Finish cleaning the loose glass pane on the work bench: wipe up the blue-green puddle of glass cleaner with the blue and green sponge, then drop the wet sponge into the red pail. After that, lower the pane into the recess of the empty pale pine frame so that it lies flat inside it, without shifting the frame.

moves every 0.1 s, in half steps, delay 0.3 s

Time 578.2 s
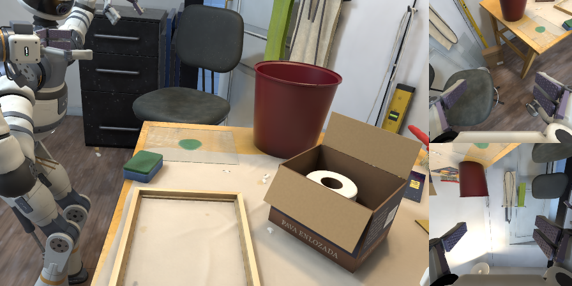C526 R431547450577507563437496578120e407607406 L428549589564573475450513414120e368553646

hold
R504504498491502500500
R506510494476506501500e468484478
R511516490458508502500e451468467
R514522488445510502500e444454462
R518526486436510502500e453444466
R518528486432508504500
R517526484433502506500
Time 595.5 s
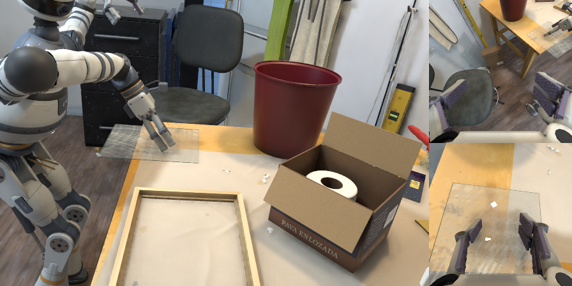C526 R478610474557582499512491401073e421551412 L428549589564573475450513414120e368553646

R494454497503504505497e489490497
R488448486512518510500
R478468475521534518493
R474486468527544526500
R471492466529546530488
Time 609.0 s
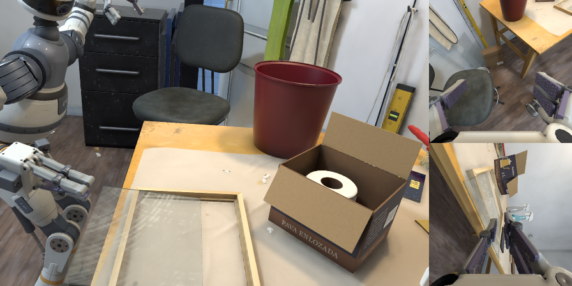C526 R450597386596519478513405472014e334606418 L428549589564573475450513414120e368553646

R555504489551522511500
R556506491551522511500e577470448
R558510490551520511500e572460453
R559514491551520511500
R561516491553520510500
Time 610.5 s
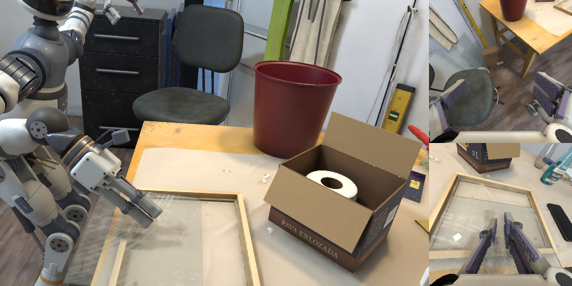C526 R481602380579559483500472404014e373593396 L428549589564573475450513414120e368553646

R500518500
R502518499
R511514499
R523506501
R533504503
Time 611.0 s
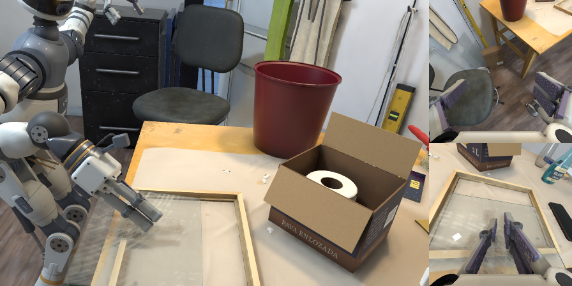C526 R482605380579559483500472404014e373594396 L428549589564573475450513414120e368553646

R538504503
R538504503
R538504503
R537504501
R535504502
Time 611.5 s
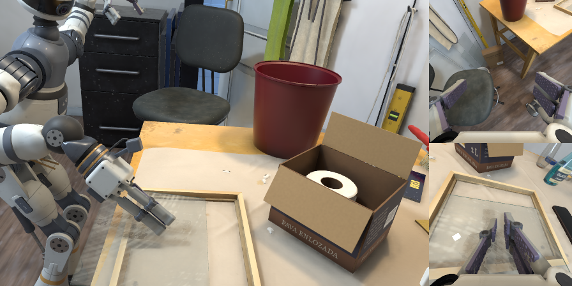C526 R489606381579559483500472404014e378589394 L428549589564573475450513414120e368553646

R535504502
R535504502
R537504501
R535504502
R524494503
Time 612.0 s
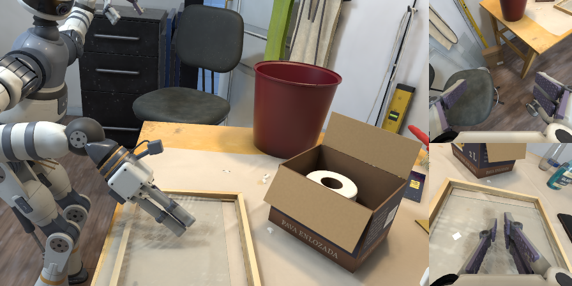C526 R498606381579559483500472404014e386581394 L428549589564573475451513414120e368553646

R512480501
R503476501
hold
hold
hold
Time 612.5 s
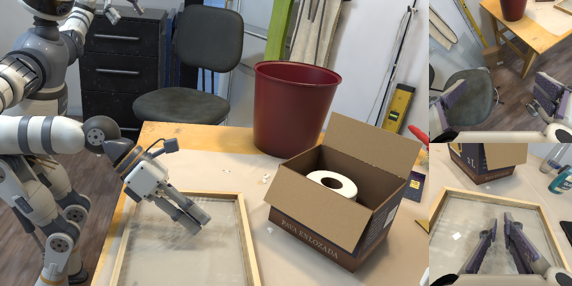C526 R503604382579559483500472404014e391575394 L428549589564573475450513414120e368553646

R486506499
R473512496
R478516496
R492518498
R504514500
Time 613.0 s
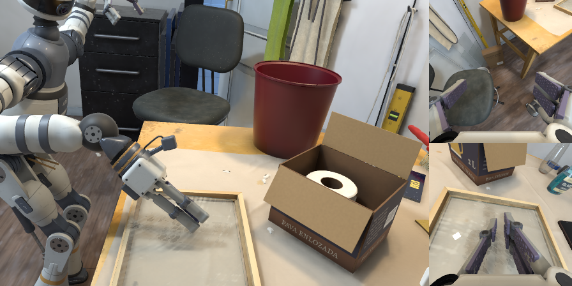C526 R501605382579559483500472404014e388578394 L428549589564573475450513414120e368553646

R510506502
R513506502
R514506501
R514506501
R516502501
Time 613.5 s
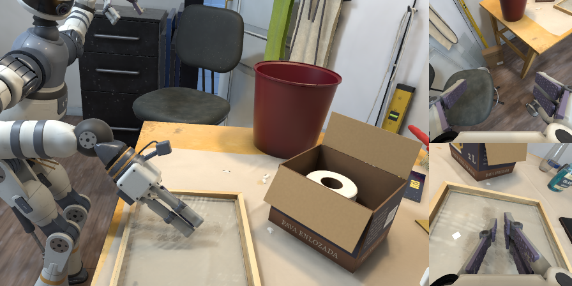C526 R501606381579558483500472404014e388578394 L428549589564573475450513414120e368553646

R512484501
R503474501
R498478501
hold
hold
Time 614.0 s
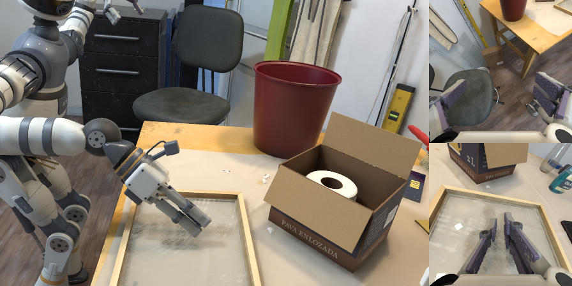C526 R504605382579559483500472404014e391575394 L428549589564573475450513414120e368553646

hold
R500478500
R498452501500500500536
R485428506
R470418507500500500540
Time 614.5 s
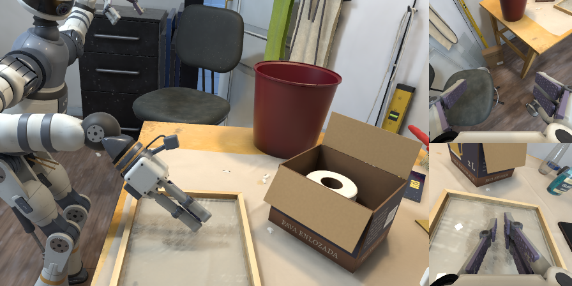C526 R503602382579559483500472404014e391575394 L428549589564573475450513414120e368553646

R457416509500500500540
R453420509500500500540
R459436508501500502540
R472452506501500502540
R486476503501500502530
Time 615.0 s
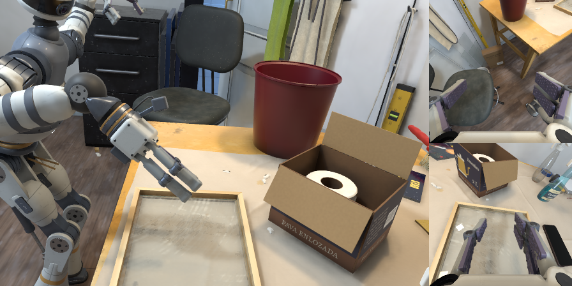C526 R495582384579558483500472404070e388576394 L428549589564573475450513414120e368553646

R494492501500500500500
hold
hold
hold
hold
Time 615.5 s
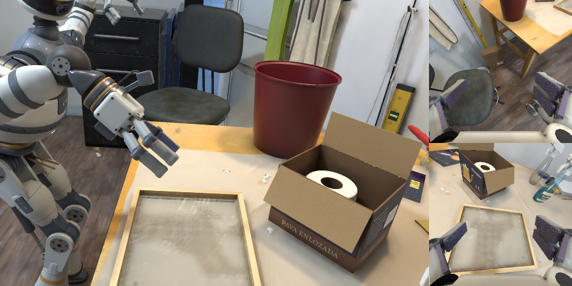C526 R491576384579559483500472404120e387577394 L428549589563573475450513414120e368553646

hold
hold
hold
hold
hold
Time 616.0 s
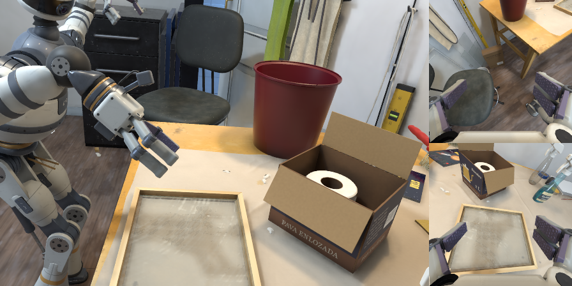C526 R491576384579559483500472404120e387576394 L428549589564573475450513414120e368553646

hold
hold
hold
hold
hold
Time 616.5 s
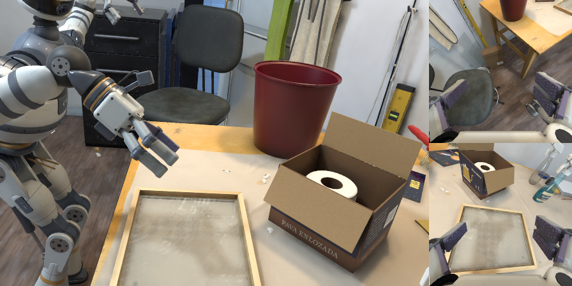C526 R491576384579559483500472404120e387576394 L428549589564573475450513414120e368553646

hold
hold
hold
hold
hold
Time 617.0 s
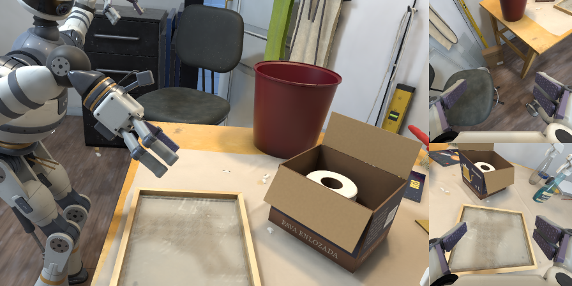C526 R491576384579559483500472404120e387576394 L428549589564573475450513414120e368553646

done
